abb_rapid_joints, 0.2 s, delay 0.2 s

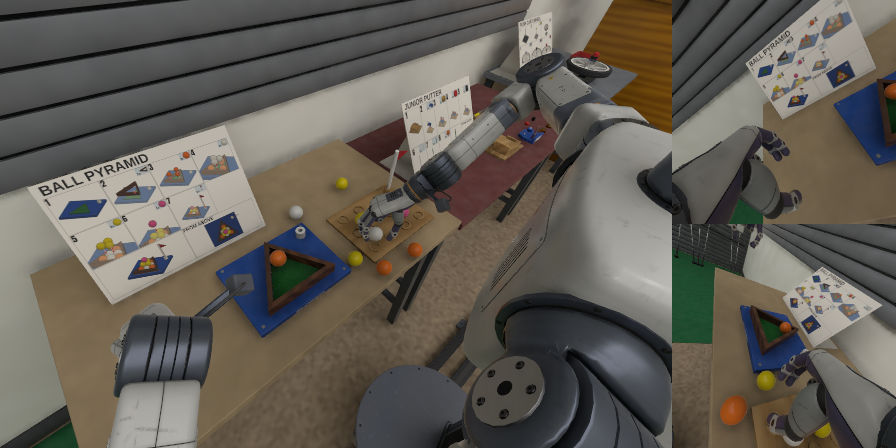R joints 86 66 -125 133 22 -29 67, 383 -148 84, -2 18 -98, 78 62 10, 46, tips 15 16 124, 24 77 125, 6 77 125, -10 40 66, -22 40 59. L joints 25 80 -30 128 54 -65 48, 470 340 193, 0 0 -100, -100 0 0, 50, tips 15 -14 124, 23 -79 125, 6 -79 125, -10 -40 66, -21 -39 60. Torso joints 725. Base. Camera 189 355 691, 37 -56 -74, -80 -60 6
T_ROB_R: MoveAbsJ [86.3,65.5,-125.4,132.8,21.7,-29.0,67.3], vmax, fine, tool0;
T_ROB_R: g_MoveTo 45.9;
T_ROB_R: Set_thumb [14.7,16.0,124.5];
T_ROB_R: Set_index [24.2,76.9,125.3];
T_ROB_R: Set_middle [6.0,76.9,125.2];
T_ROB_R: Set_ring [-10.1,40.4,66.2];
T_ROB_R: Set_little [-21.7,39.5,59.2];
T_ROB_L: MoveAbsJ [25.1,79.7,-29.9,127.8,53.6,-65.2,47.6], vmax, fine, tool0;
T_ROB_L: g_MoveTo 49.6;
T_ROB_L: Set_thumb [15.2,-14.2,124.1];
T_ROB_L: Set_index [23.5,-78.8,125.3];
T_ROB_L: Set_middle [6.3,-79.0,124.9];
T_ROB_L: Set_ring [-9.8,-40.2,66.4];
T_ROB_L: Set_little [-21.5,-39.1,59.9];
Set_torso [724.5];
Set_base [0.0,0.0,0.0];

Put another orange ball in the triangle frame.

T_ROB_R: MoveAbsJ [99.4,81.0,-141.4,132.3,65.7,-19.0,12.9], vmax, fine, tool0;
T_ROB_R: g_MoveTo 46.6;
T_ROB_R: Set_thumb [14.9,16.0,124.5];
T_ROB_R: Set_index [24.2,77.0,125.3];
T_ROB_R: Set_middle [6.0,76.8,125.1];
T_ROB_R: Set_ring [-10.2,40.5,66.0];
T_ROB_R: Set_little [-21.2,39.6,59.1];
T_ROB_L: MoveAbsJ [25.2,79.6,-29.9,127.8,53.6,-65.4,47.5], vmax, fine, tool0;
T_ROB_L: g_MoveTo 50.0;
T_ROB_L: Set_thumb [15.6,-13.5,124.3];
T_ROB_L: Set_index [22.8,-79.3,125.5];
T_ROB_L: Set_middle [5.8,-79.0,124.8];
T_ROB_L: Set_ring [-9.8,-39.6,66.0];
T_ROB_L: Set_little [-21.3,-39.1,60.0];
Set_base [0.0,-0.1,0.0];
